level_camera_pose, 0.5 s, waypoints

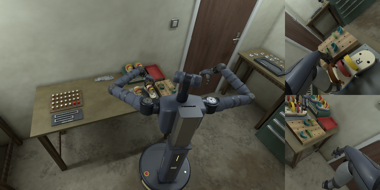R 599 974 1211, 0 100 0, -62 0 78, 82, tips 15 -2 124, 24 95 125, 6 95 125, -10 41 66, -21 39 59. L 107 1087 1246, 0 100 1, -95 0 -32, 66, tips 14 -6 125, 24 -87 125, 6 -87 125, -10 -43 56, -22 -42 51. Base. Camera 1143, 3 70 71, 100 -4 0
R650743553500600500438500578082t500500500i500500500m500500500r500500500l500500500 L527772562500600501405500468066t500500500i500500500m500500500r500500500l500500500 B500500500

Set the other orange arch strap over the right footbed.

R650743553500600500437500578082 L527775562500600500406500466051t500488500i499506500m500507499r500501501 B500500501
